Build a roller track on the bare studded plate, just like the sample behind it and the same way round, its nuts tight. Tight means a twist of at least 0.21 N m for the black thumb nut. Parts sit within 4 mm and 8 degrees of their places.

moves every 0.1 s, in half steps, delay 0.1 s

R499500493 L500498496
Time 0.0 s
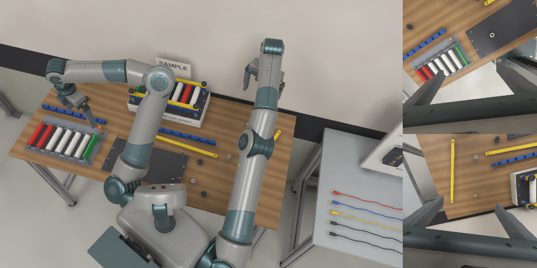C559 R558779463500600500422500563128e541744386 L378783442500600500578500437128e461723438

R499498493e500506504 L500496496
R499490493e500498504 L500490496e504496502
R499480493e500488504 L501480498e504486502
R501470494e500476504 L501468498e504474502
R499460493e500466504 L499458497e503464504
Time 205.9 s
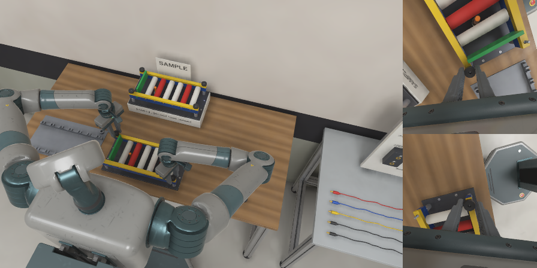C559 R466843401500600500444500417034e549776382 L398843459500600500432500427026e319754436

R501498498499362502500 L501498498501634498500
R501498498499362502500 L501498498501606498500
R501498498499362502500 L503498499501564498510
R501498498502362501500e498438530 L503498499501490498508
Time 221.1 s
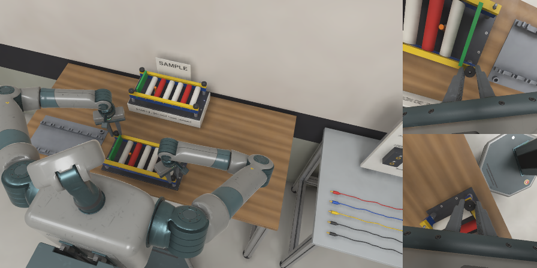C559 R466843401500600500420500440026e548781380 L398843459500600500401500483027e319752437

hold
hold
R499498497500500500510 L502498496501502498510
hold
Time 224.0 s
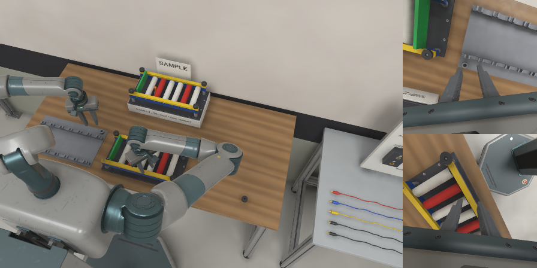C559 R439837410500600500420500441036e521778390 L370835468500600500401500488037e290747447

hold
hold
hold
hold
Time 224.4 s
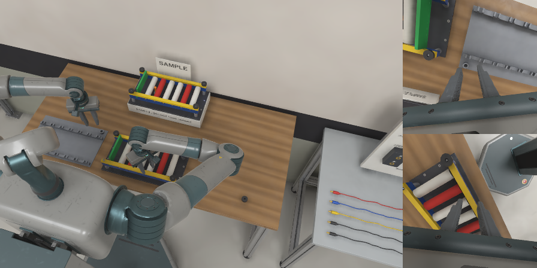C559 R439837410499600500420499440036e521778390 L370835468500600500401500488037e290747447

hold
hold
hold
hold
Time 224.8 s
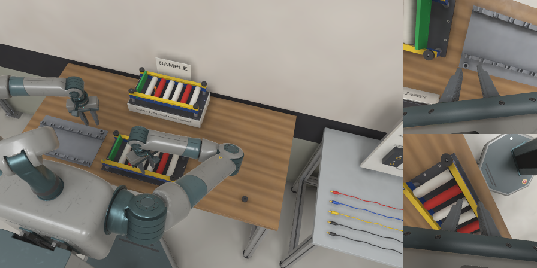C559 R439837409499600500420499440036e521778390 L371835468500600500401500488037e290747447

R504498497 L499498502
R524500492 L491502518500494500500
R553500485 L481508542500486500500
R589502476 L468514571500476500500
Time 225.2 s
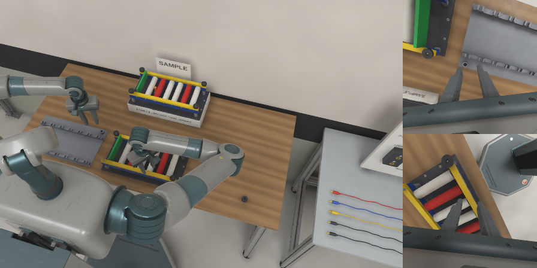C559 R441837409500600500420500440036e522778389 L370835469500600500401500486037e290747447

R614504471 L459518596500468500503
R631504469 L451522612502464501500
R637504465500500500503 L448524617502462501504
R640504464 L448524619502460501500
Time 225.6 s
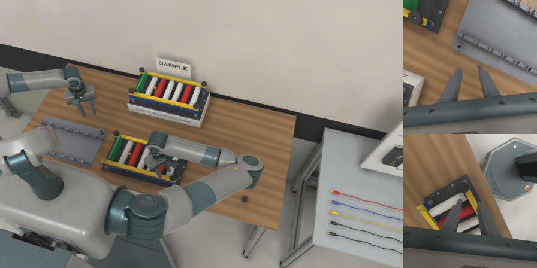C559 R460837404499600500420499440037e537774376 L363839486500600499405500468042e290748447

R638504463 L445524620502460501500
R637506465 L444524622502460501500e545512521
R637506465 L445526620503462499500e553516523
R637506465501502498500 L448528615503462499500e565518527
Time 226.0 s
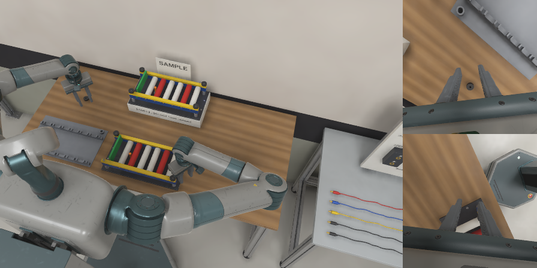C559 R483839398499600500420499440039e552765353 L354843507500600499415499447042e295751449

R637504465501502498503 L453532604504464502503
R637504465 L466540575504474502500
R639504466 L480546544
R639504466 L492536516
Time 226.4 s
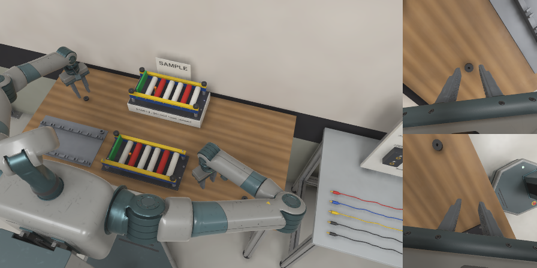C559 R507840393500600500419500441042e561754332 L347849524500600499427499432045e306754453

R637504465
R637506465
R632510467
R614528471
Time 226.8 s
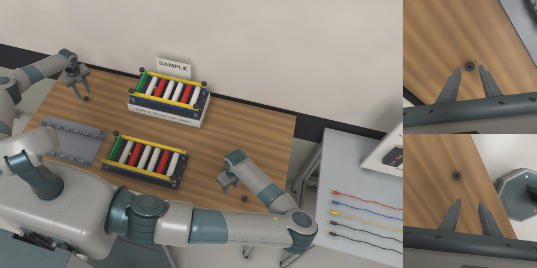C559 R531841386499600500419500441042e563745315 L346853525500600500427500431045e309757453

R591548477
R557562485
R529560492
R508542497
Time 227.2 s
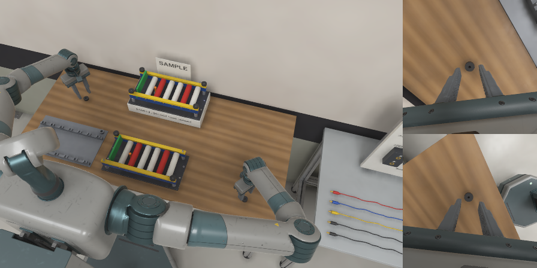C559 R546849383499600500419499441042e563742308 L346853525500600500427500431045e309757453

hold
hold
hold
hold
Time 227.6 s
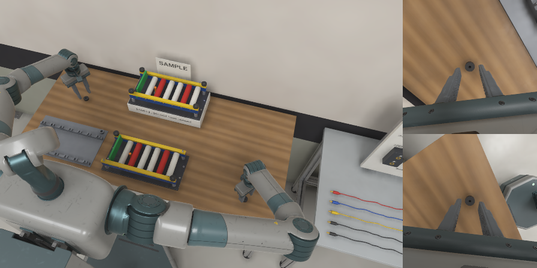C559 R546853383500600500419500441042e563744310 L346853525500600500427500431045e309757453

hold
L498498499
R496496498
hold
hold
R498498499
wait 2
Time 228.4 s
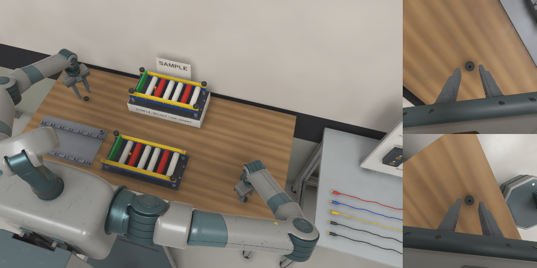C559 R546853383500600500419500441042e563744310 L346853525500600500427500431045e309757453

R498518499500502500500e501504516 L499518497
R500536500e499516524 L499538497
R500550500 L500552496
R499550502 L501550498
R498534499 L499532497
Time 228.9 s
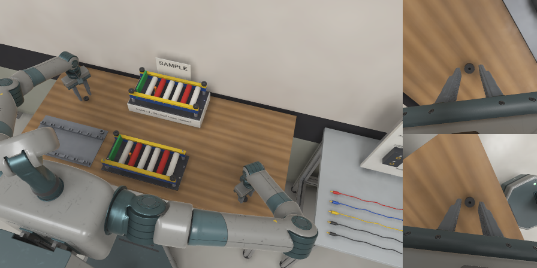C559 R546858383500600500419500442042e563746312 L346858525500600500427500431045e311760453

L497516496500500500500
hold
hold
hold
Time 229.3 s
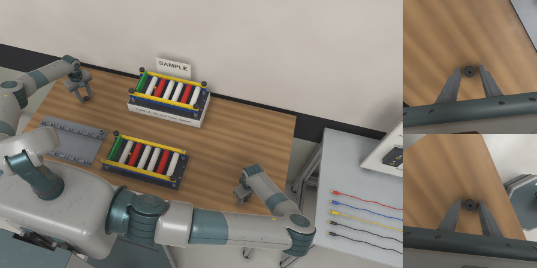C559 R546863383500600500419500442042e563748313 L346862525500600500427500431045e313762453

R498498499500500500460 L498498499500500500460
R498498499500500500460 L498498499500500500460
R498498499500500500460 L498498499500500500460
R499498497500500500490 L499498497500500500490
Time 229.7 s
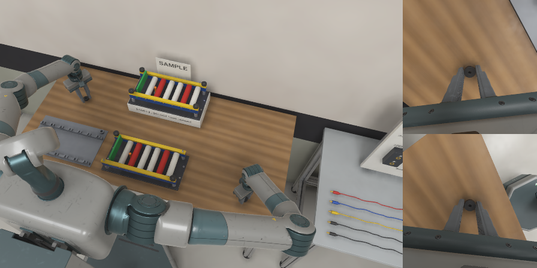C559 R546863383500600500419500442026e563748313 L346863525500600500427500431027e314762453

R498494499500500500490 L499494497500500500490
R496474500500500500490 L501476494500500500490
R487452507500498500500 L505456487501498498500
R463438524500488500500 L516440461501490498500
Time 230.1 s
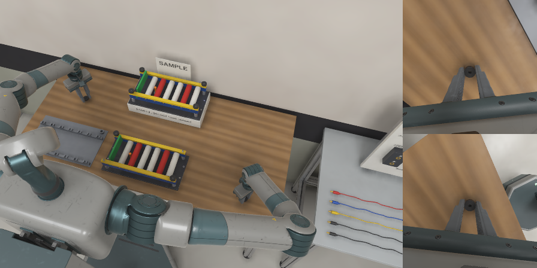C559 R546861383500600500419500442026e563748313 L346861524500600500427499431027e313762453

R436436541500474500500 L527440431500480500500e435462487
R411444560500464500500 L540450401500472500500e432466483
R397452568500458500500 L548460390498468499500e440472480
R393460573500458500500 L552468383496466498500
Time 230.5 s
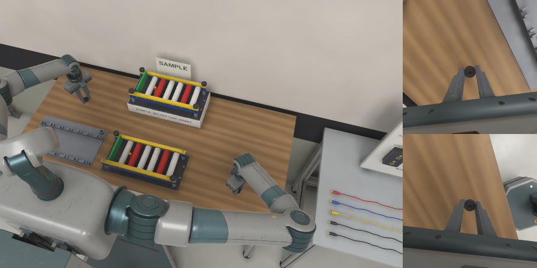C559 R535851391500600500428500430026e563747316 L351851513499600501436501423027e302756451

R390462574500458500500 L552470381496466498500
R390462574500458500500 L553470379498466499500
R390462574500458500500e477524614 L553470379498466499500
R391462572500458500500 L553470379498466499500
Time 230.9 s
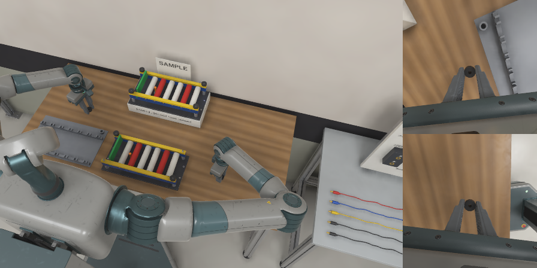C559 R517844404500600500448500415026e561753332 L360846493500600501452501412027e293753447

R390462574500458500500 L553470379498466499500
R390462574500458500500 L553470379497466501500e504500502
R390462574502458501500 L552470381497466501500
R392462575502458501500 L555470380496466500500
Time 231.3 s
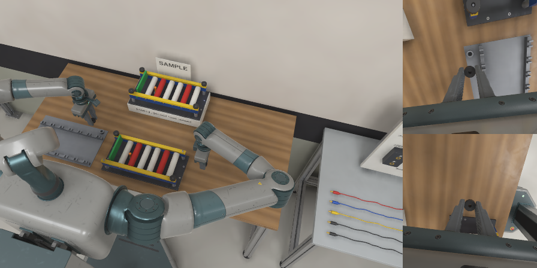C559 R498838417500600500471500404026e556756352 L369841473500600501471501404027e291753446

R393462573502458501500 L555470380498466499500
R396466570500458500500 L555472380498466499500
R404476563500460500500 L552472381498466499500
R429502547502472501500 L552470381498466499500
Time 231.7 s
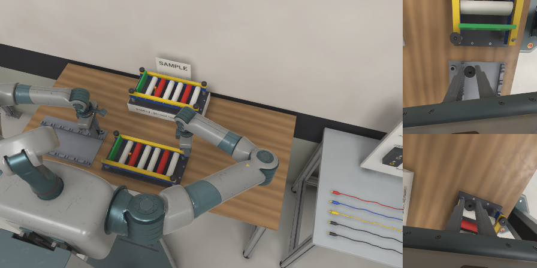C559 R480832430500600500496500400026e546757372 L378836453500600501491501400027e294755447

R458524525 L554470382498466499500
R482526509502496501500 L552476385500466500500e568528521
L550486395499468502500
L536506422497478501500
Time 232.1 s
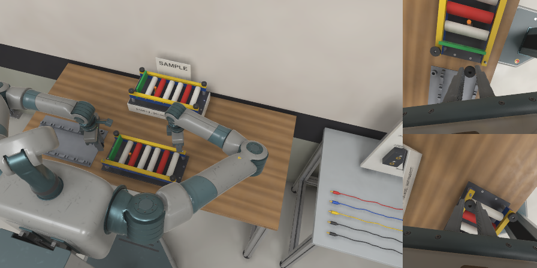C559 R473835435500600500505500400026e539760381 L387832433500600501511501401027e302759449

L520526452497488501500
L507526479498496499500
L500516491
hold
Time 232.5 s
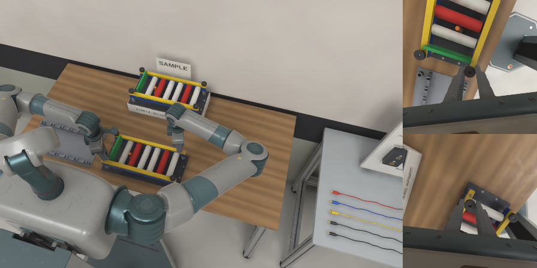C559 R473835435499600500505500400026e539760381 L391835425500600500519500402027e310765450

hold
hold
hold
hold
R513504500 L487504495
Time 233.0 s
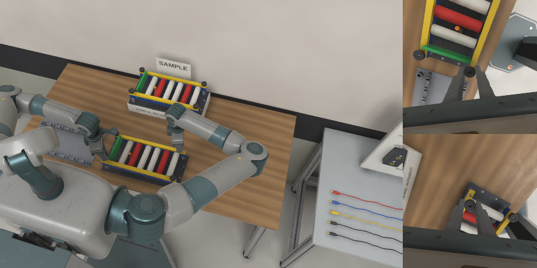C559 R473835435499600500505500400026e539760381 L391836425500600500518500402027e310765450

R524510501 L477508493
R524518501 L478516491
R513520497 L488518494
R504520497 L496520498
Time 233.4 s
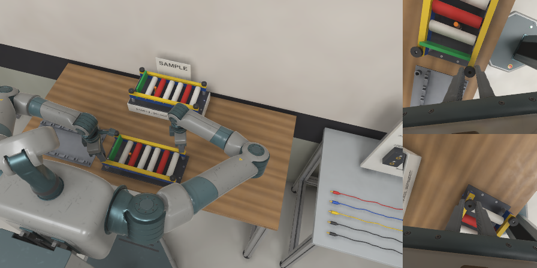C559 R476837435499600500505500400026e540760380 L388837424500600500519500402027e307766449

R501518498 L498520499
R500518500 L498520499
R498518499e495504506 L499518497
R498514499 L499512497
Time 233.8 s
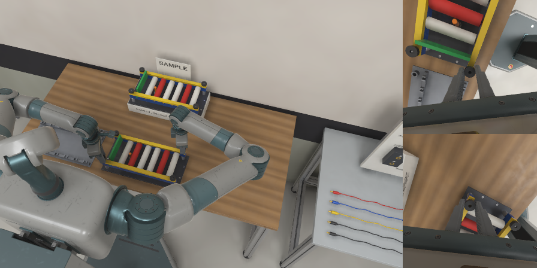C559 R477841435500600500505500400026e540762379 L387841424500600500518500402027e306768448

hold
hold
hold
hold
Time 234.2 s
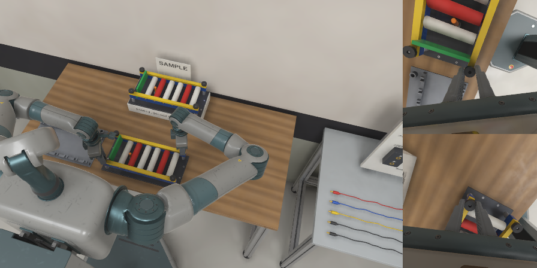C559 R476843435500600500505500400026e540762379 L387842424500600500518500402027e306769447

R500496500500546500500 L501498498500546500500
R500496500500590500500 L500498500500590500500
R500496500500626500500 L500498500502628501500e515454523
R501496498500636500500 L500498500502628501500
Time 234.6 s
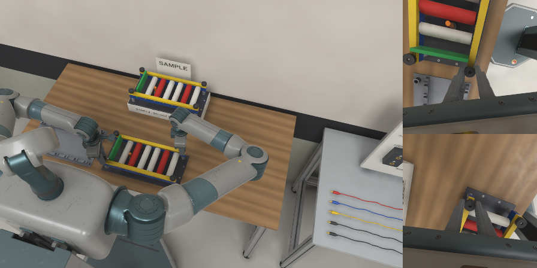C559 R476843435500600500484500401026e540764379 L387842424500600500497500400026e306767448

R501496498498638499500 L498498499502594501500
R499496497498640499500 L498498499500544500510
R499496497498638499500 L498498499500474500508
R499496497500632500500e490528493 L499498497500416500500
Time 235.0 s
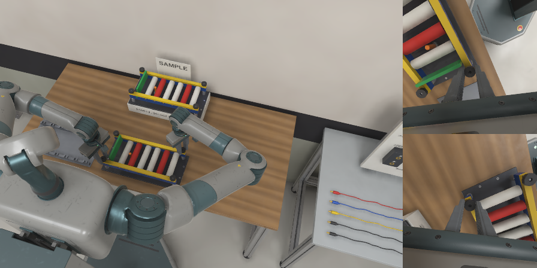C559 R477843435500600500418500443026e538769377 L387843424500600500442500419036e308761451

R499496497500596500500 L499498497502378501500
R499496497500546500510 L499498497502364501500
R497496496500474500508 L499498497502362501500e490542479
R497498496500416500500 L499500497501362498500
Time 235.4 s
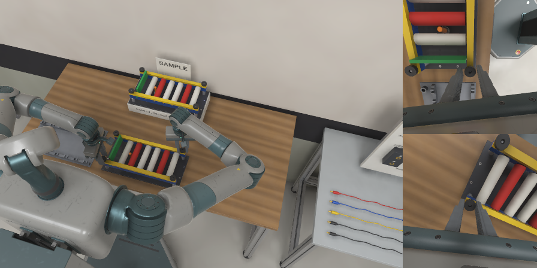C559 R477843435500600500400500501037e537773375 L387842424500600500496500400034e307767448

R499500497500378500500 L501500498501362498500
R500500500500366500500 L501500498500368500500
R501498498500362500500 L501500498500396500500
R500496500500362500500 L501500498500436500466
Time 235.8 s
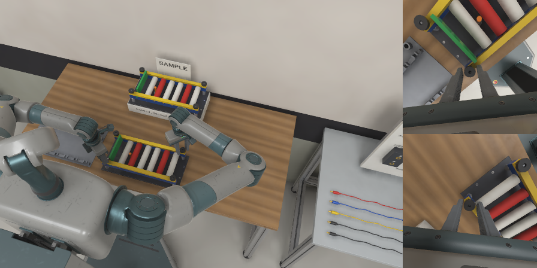C559 R476843435500600500416500446034e538769377 L387842424500600500570500429034e305775444

R499498497500362500500 L501500498500508500500e502492505
R499498497500362500500 L501498498500574500500e505468521
R501498498500362500500 L501498498500620500500
R501498498500362500500e506462514 L501498498500636500500
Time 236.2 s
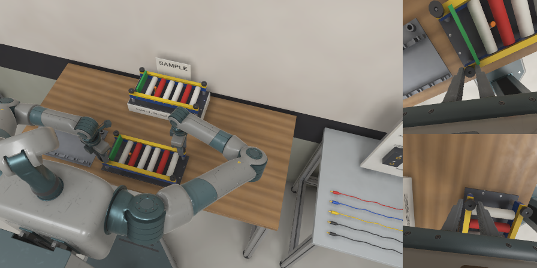C559 R476842435500600500482500402034e539764379 L387843424500600500577500437027e305775444

R501498498499362502500 L501498498500638500500
R499498497499362502500 L501498498500638500500
R499498497500362500500 L501498498500638500500
R498498499502368501500 L501498498500634500500e512452524
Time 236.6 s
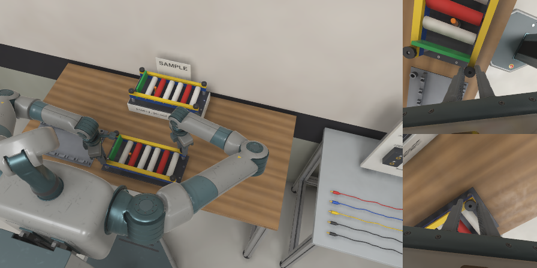C559 R477843435500600499560499420034e540758381 L387843424500600500508500400027e307768448

R501498498502394501500 L500498500500606500500
R501498498499436502466 L500498500501564498510
R502498496500508500500 L500498500501490498508
R499498497500574500500 L498498499500426500500
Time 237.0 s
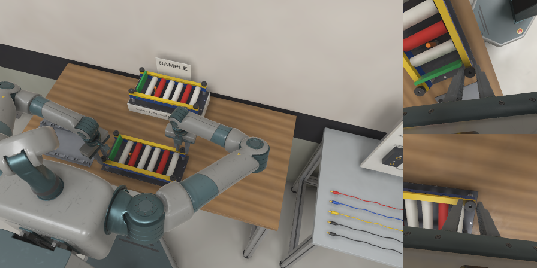C559 R477842435500600500596500473034e540755382 L388843424500600500445500416036e309761451

R498498499500620500500 L497498496500380500500
R498498499500636500500 L499498497500364500500
R498498499500638500500e497526494 L499498497502362501500e490542479
R498498499500638500500 L498498499500362500500
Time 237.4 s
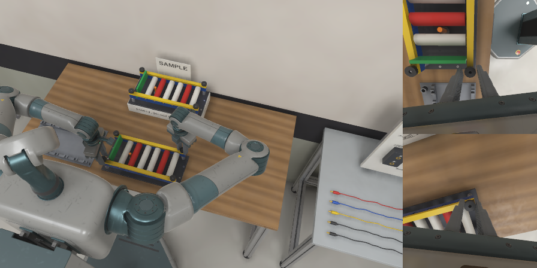C559 R477843435500600500568500427027e540758381 L388842424500600500496500400035e307767448

R498498499500638500500 L498498499500362500500
R498498499500640500500 L499500497500366500500
R498498499500638500500 L499500497502394501500
R498498499500638500500 L499500497502436501466
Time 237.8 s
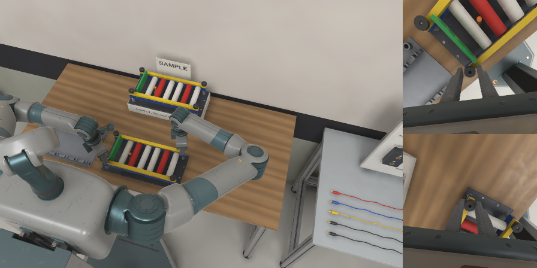C559 R477843435500600500493500400027e540763379 L387842424500600500570500429035e305774444

R498498499500638500500e492528494 L501500498500510500500
R498498499498638499500 L500498500500576500500e503468520
R498498499498638499500 L501498498500620500500
R498498499500634500500 L501498498500636500500
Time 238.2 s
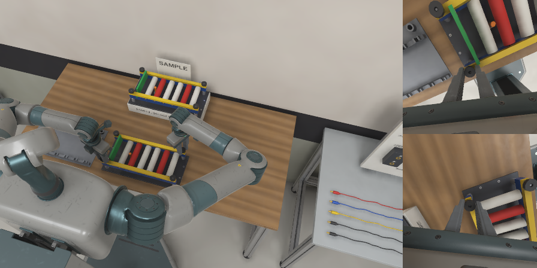C559 R477843435500600500423500437027e539768377 L387843424500600500577500437027e305776444

R498498499500606500500 L501498498500638500500
R498498499502564501510 L501498498500638500500
R498498499500490500507 L499498497500638500500e511450526
R499498497500426500500 L498498499500634500500
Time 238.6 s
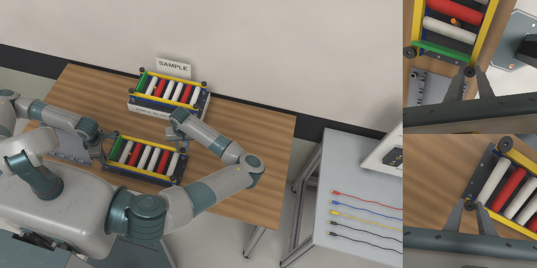C559 R477842435500600500400500497037e537773376 L387843424500600500508500400026e307768448

R501498498500380500500 L498498499500606500500
R501498498500366500500 L500498500500564500510
R499498497500362500500 L500498500500490500508
R499498497500362500500e506466514 L500498500500426500500
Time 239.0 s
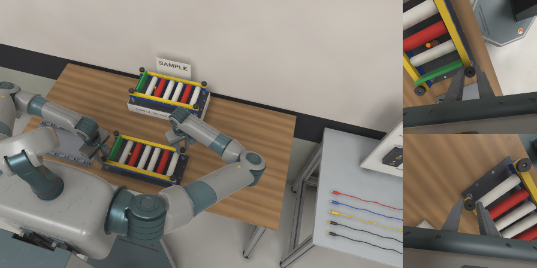C559 R477843435500600500416500446034e538769377 L387843424500600500445500416028e309761451

R499498497500362500500 L497500496500380500500
R499498497500362500500 L499498497500364500500
R499498497500362500500 L499498497500362500500e489542478
R499498497499362502500 L499498497500362500500
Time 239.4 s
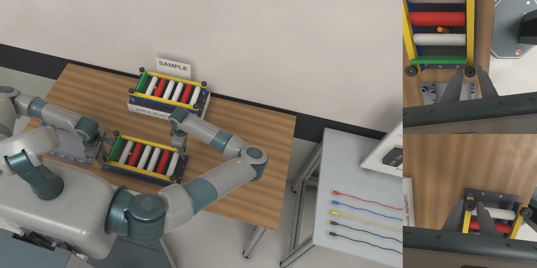C559 R477843435500600500482500402034e539764379 L388843424500600500496500400034e307767449

R501498498499362502500 L498500499500362500500
R500498500499362502500e503468513 L499500497500368500500
R501498498502362501500 L498500499502396501500
R498498499502366501500 L499500497502436501466
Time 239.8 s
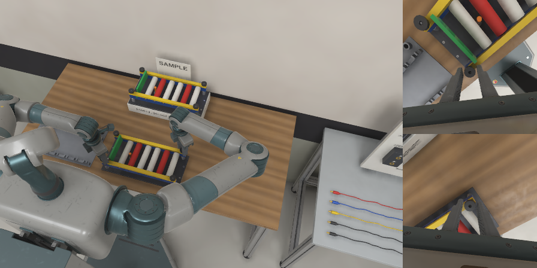C559 R477843435500600499559500420034e540759381 L387842424500600499570500429034e305774444

R499498497500394500500 L501500498502508501500
R498498499500436500466 L501498498500574500500
R499498497500510500500 L501498498500620500500e506456528
R498498499500568500500 L501498498500628500500
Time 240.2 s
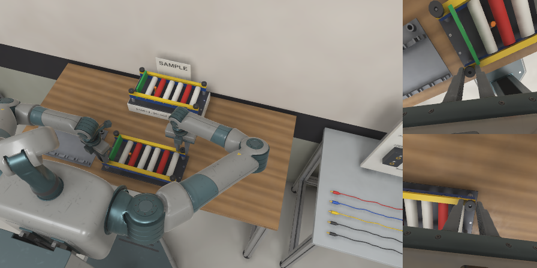C559 R477843435500600500596500473027e540755383 L387843424499600500577500437027e305776444

R498498499500574500500 L501498498500594500500
R498498499500546500500
hold
hold
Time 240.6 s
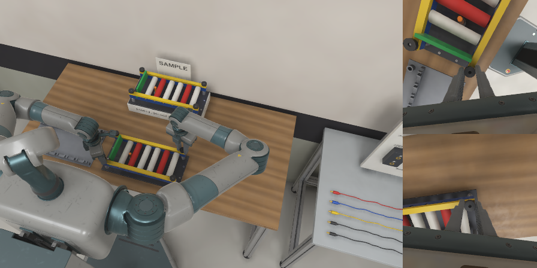C559 R477843435500600500583500444027e540757382 L387843424499600500529500404027e306770447

hold
R498498499502546501500 L501498498501546498500
R498498499502592501500e498514495 L501498498501592498500
R498498499500628500500 L501498498500628500500
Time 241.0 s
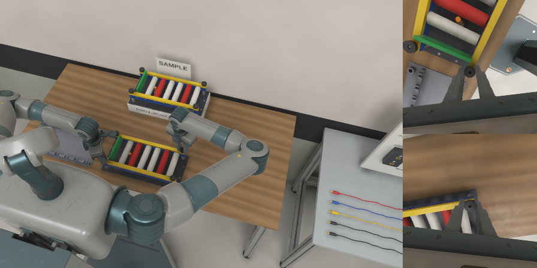C559 R477843435500600500579500439027e540757382 L387843424500600500523500403027e307769447

R498498499500638500500 L500498500500630500500
R498498499500638500500 L500498500500604500500
R498498499500638500500 L500498500500564500510
R498498499500638500500 L500498500500490500508
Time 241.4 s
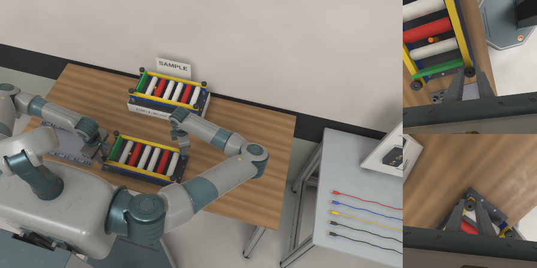C559 R477843435500600500514500401027e540762380 L387843424500600500453500412026e308763451

R498498499500638500500 L500498500500426500500e493518492
R498498499500638500500e493528492 L497498496500380500500
R498498499500638500500 L497498496500366500500
R498498499500640500500 L497498496500362500500
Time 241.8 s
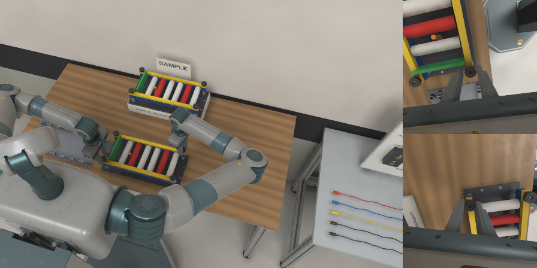C559 R477843435500600500437500422027e539767377 L388843424500600500476500403034e308765450

R498498499500634500500 L498500499500362500500
R498498499500606500500 L498500499502362501500
R498498499500564500510 L498500499502366501500
R498498499500490500507 L499500497502394501500e498532483
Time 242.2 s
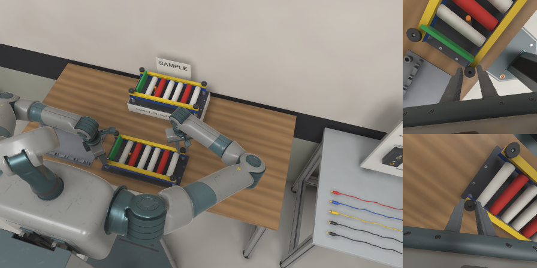C559 R477843435500600500401500489027e537773375 L387843424500600500554500416034e305773445

R499500497500426500500 L501500498501436498466
R499498497500380500500 L501498498500510500500
R501498498500364500500e507462517 L501498498500576500500
R501498498500362500500 L501498498500620500500
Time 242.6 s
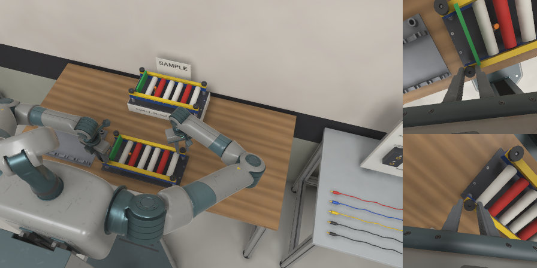C559 R476843435500600500407500464034e538771376 L387843424500600500585500447027e305777443

R501498498500362500500 L501498498500634500500
R499498497500362500500 L501498498500638500500
R499498497500362500500 L499498497500638500500
R501498498502362501500 L498498499500638500500e511450526
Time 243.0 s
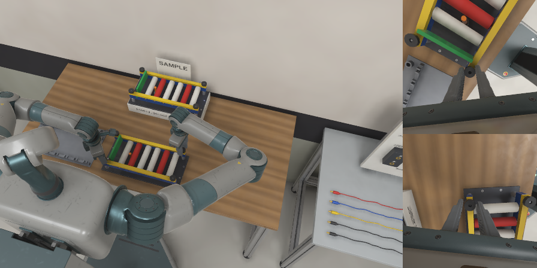C559 R476843435500600500462500407034e539765379 L387843424500600500528500404027e306770447

R501498498500362500500 L498498499500632500500
R501498498500362500500e503466515 L500498500500606500500
R499498497500362500500 L500498500500564500510
R498498499500362500500 L500498500500492500508
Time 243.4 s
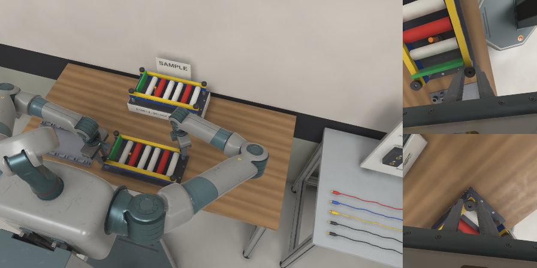C559 R477843435500600500542500409034e540760381 L387843424500600500453500412027e308762451

R498498499499368502500 L498498499500426500500
R499498497499394502500 L499498497500380500500
R499498497500436500466 L499498497502364501500e488542480
R499498497500510500500 L499498497502362501500
